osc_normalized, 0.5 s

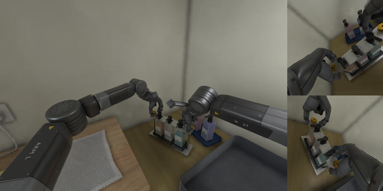R 640 55 927, 0 0 -100, 96 28 0, 44, tips 15 17 125, 23 75 126, 6 77 126, -10 40 66, -22 39 59. L 703 237 928, 0 1 -100, -91 42 0, 44, tips 15 -17 124, 24 -76 125, 6 -76 125, -10 -40 66, -22 -40 59. Base. Head 25 14. Camera 173 41 1291, 82 41 -40, 42 -90 -8

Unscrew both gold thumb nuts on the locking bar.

[-0.005, -0.116, -0.002, 0.000, 0.000, 0.000, 0.09, 0.000, 0.000, 0.000, 0.000, 0.000, 0.000, 0.000, 0.000, 0.000, 0.000, 0.000, 0.000, 0.000, 0.000, 0.000, 0.084, 0.076, -0.005, 0.000, 0.000, 0.000, 0.09, 0.000, 0.000, 0.000, 0.000, 0.000, 0.000, 0.000, 0.000, 0.000, 0.000, 0.000, 0.000, 0.000, 0.000, 0.000, 0.000, -0.001, 0.000, 0.000, 0.000]
